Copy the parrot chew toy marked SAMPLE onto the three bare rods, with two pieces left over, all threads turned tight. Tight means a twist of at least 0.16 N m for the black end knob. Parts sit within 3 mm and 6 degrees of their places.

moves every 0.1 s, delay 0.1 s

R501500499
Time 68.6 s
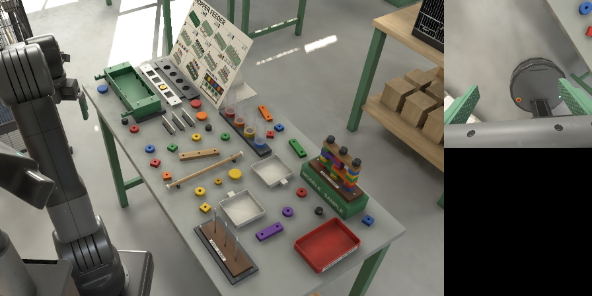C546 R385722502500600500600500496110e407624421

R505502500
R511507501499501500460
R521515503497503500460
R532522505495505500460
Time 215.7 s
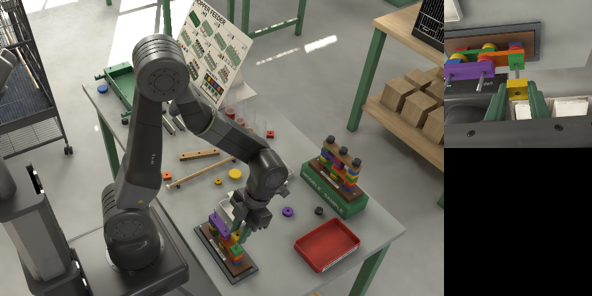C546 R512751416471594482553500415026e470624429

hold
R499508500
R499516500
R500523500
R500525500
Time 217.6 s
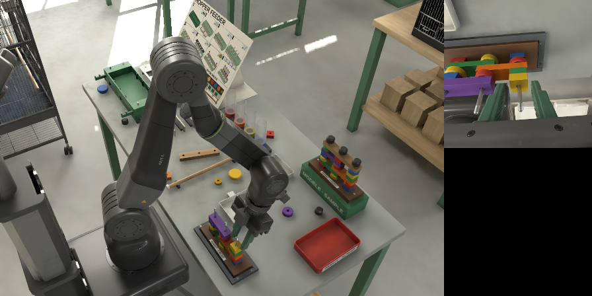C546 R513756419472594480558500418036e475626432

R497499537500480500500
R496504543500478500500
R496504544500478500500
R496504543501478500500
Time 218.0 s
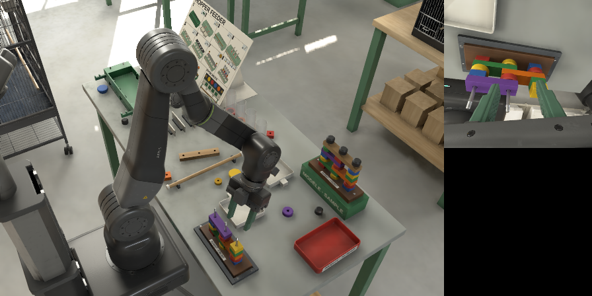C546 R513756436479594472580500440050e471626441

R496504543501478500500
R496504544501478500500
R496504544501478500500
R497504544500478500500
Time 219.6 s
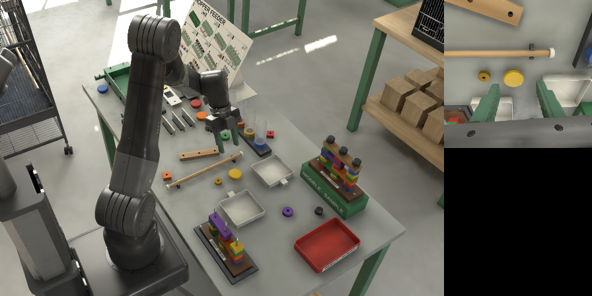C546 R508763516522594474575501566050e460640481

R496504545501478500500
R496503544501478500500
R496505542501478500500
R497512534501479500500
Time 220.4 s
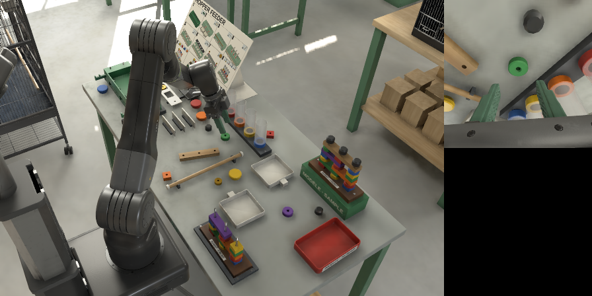C546 R506771545533594490526501596050e458650494

R500501499
R500499499500500500500
hold
R499500499
R499505498
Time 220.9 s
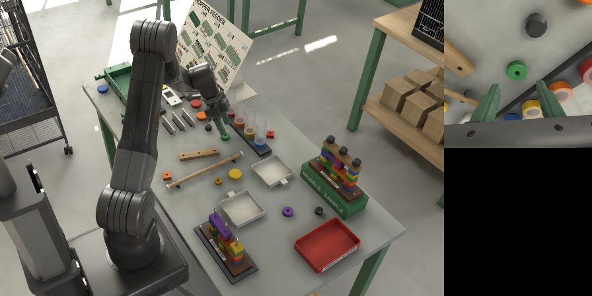C546 R506773545533594492523500597050e458650495

R500512498
R500517499
R500518499
R500515498
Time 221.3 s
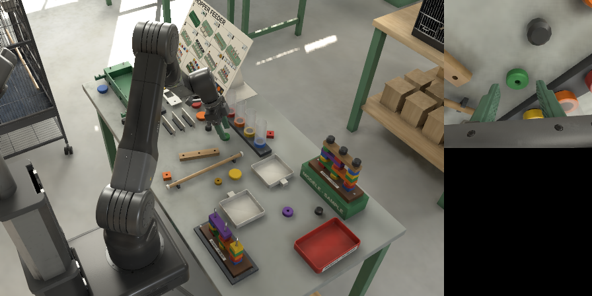C546 R506780545533594492523500597050e459654498

R499511498
R499505499
hold
R500499499
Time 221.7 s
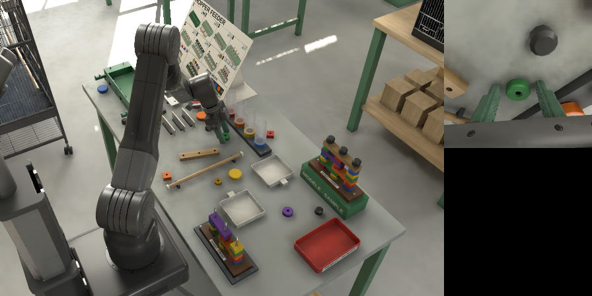C546 R506783545533594492523500597050e459656500

R500499499500500500460
R500499499500500500460
R500499499500500500460
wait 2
R500499498501500500467
hold
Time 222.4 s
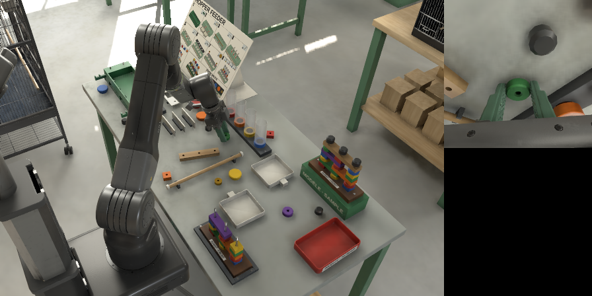C546 R506783545533594492523500597033e459656500

R499499499
hold
hold
hold
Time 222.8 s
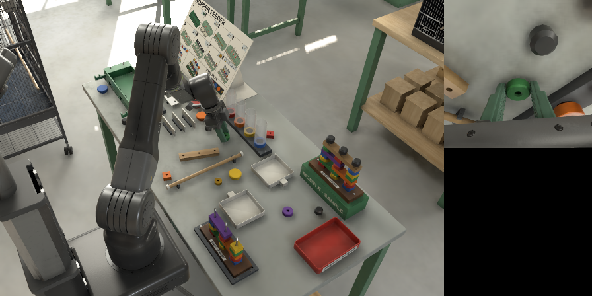C546 R505783545533594492523500597033e459656500

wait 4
R501499498
hold
hold
hold
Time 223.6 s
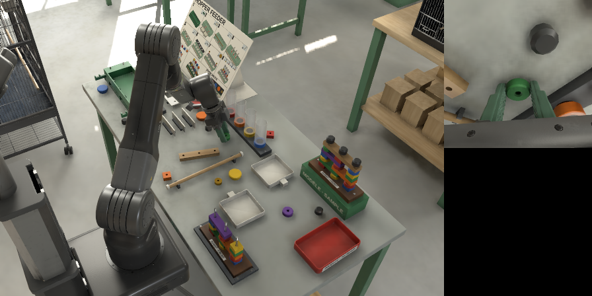C546 R506783545533594492523500597033e459656500

R499490497500502500500
R499481492500504500500
R498476478500507500500
R497475464500510500500
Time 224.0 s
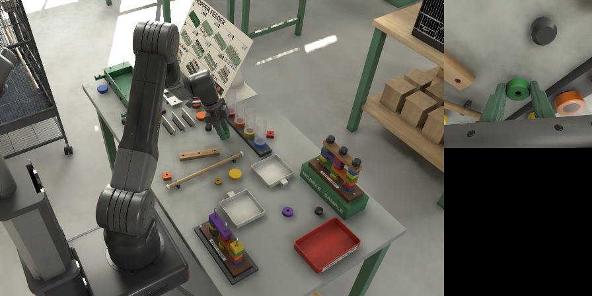C546 R505777541533594490529500596033e458651495

R495478454500512500500
R495482450499511500500
R495485449499511500500
R495485448499511500500
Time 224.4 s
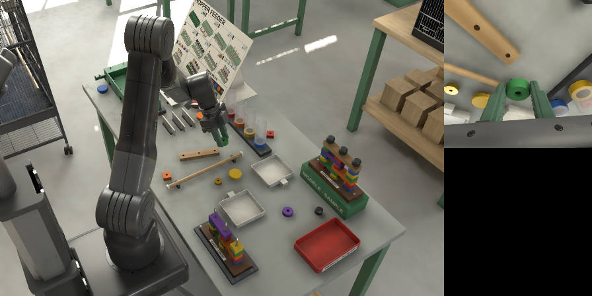C546 R503769523531594486542500591033e457642485

R495485448500511500500
R494485449500511500500
R494485449499510500500
R495486448499510500500
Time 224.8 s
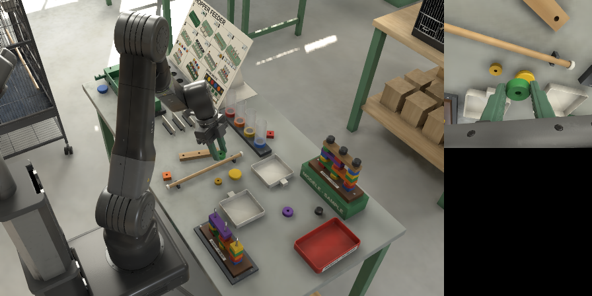C546 R500762497528594480558500581033e455631467

R495486448500511500500
R495485449500511500500
R495485449499511500500
R495486449499511500500
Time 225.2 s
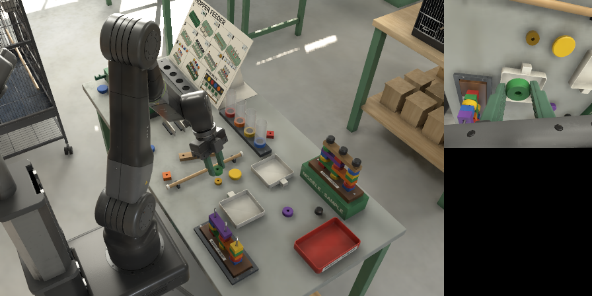C546 R498756478525594477570500572033e453626454

R494486449499510500500
R494486450499510500500
R495486454500510500500
R496488461500509500500
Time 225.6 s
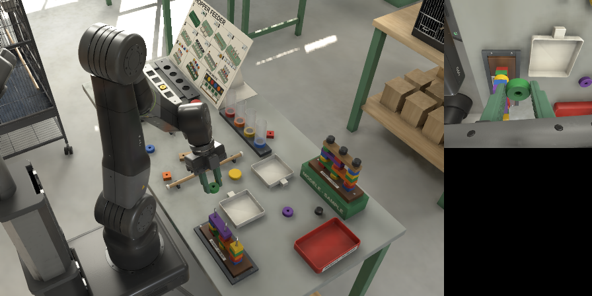C546 R495749453520594473581500558033e445620431

R497492472499506500500
R499495483499503500500
R500498493
hold
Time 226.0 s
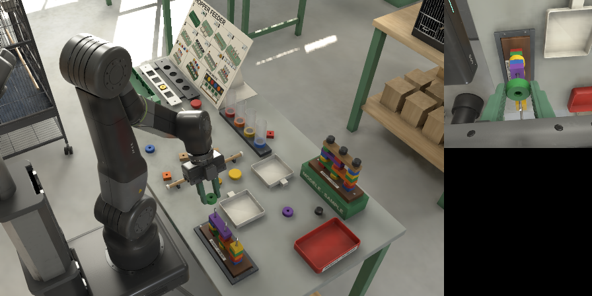C546 R494747444518594471585500553033e442620424

hold
hold
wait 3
R501500501
hold
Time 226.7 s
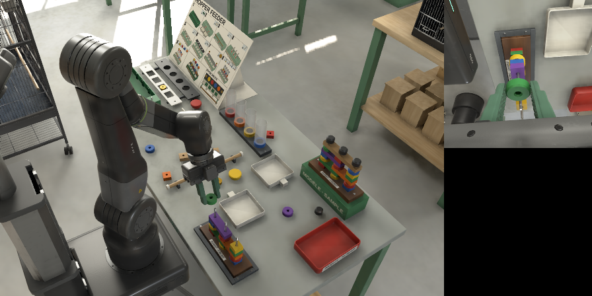C546 R494747445518594471585500553033e442620424

hold
hold
R504501493
R507502487
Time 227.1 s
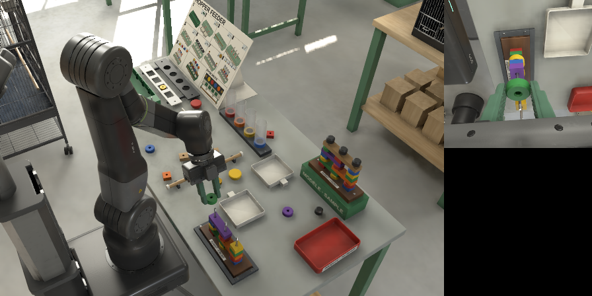C546 R495747445518594471585500553033e442620424

R507504488
R504506492
R502507496
R501506499
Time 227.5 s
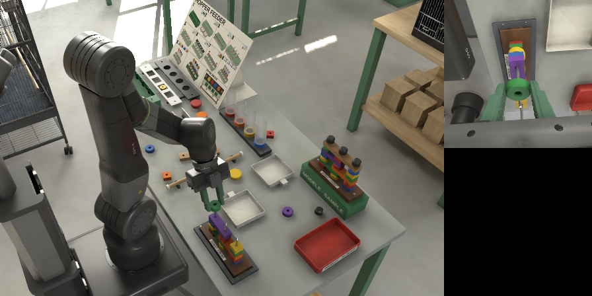C546 R497750440518594471585500553033e444620426

hold
R500501500
hold
hold
R500505500
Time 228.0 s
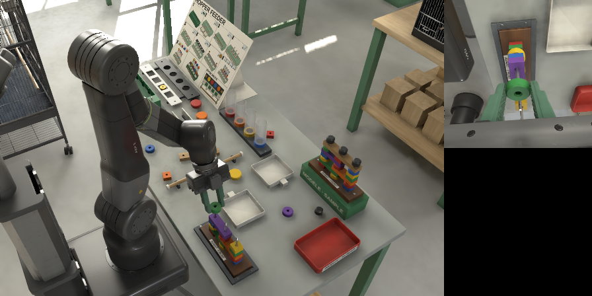C546 R497751440518594471585500553033e444620427

R500512500
R500516500
R500517500
R500514500
